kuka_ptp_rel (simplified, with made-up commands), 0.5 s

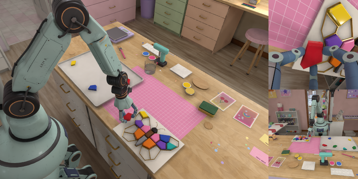R joints 17 27 128 -38 14 112, 353 -168 58, 5 -21 -98, -4 -98 21, 39, tips 0 -27 146, 25 14 146, -23 14 146. Torso joints 270. Base. Camera -37 -645 891, 47 52 -71, 75 -66 2

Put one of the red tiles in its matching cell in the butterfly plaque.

PTP_REL {A1 4.95, A2 2.11, A3 -2.73, A4 1.86, A5 2.74, A6 8.73}
GRIP(24.1)
